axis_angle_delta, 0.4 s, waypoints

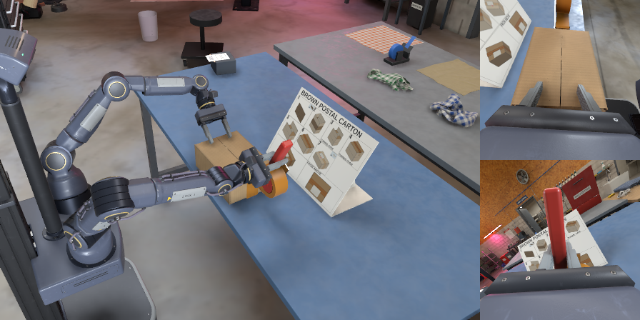R 642 -389 256, 100 3 0, 2 -89 -45, 22. L 619 -26 119, 0 -78 -63, -100 0 0, 69. Base. Camera -16 -1264 1083, 40 68 -61, 87 -50 1

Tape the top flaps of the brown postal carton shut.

right position: 0.0 0.7 0.8; rotation: 0.88 -0.47 0.08 0.8; gripper: 0.0
left position: 0.0 0.0 -1.0; rotation: 0.87 0.43 0.24 1.1
base: 0.0 0.0 0.0
